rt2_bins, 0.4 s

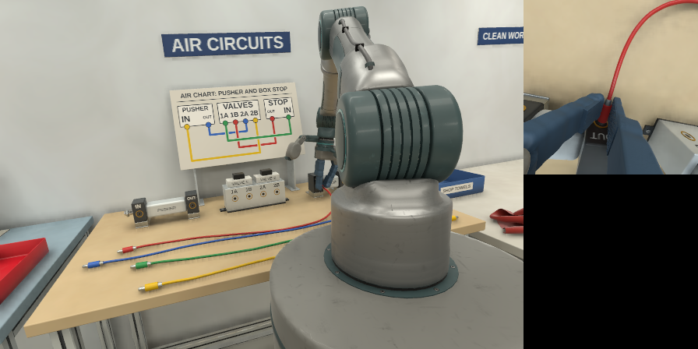R 686 -67 913, -4 15 -99, -21 97 16, 12. Base. Camera -332 178 1230, 97 -3 -24, -5 -100 -8

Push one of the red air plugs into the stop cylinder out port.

0 132 129 128 128 128 128 255 128 128 128
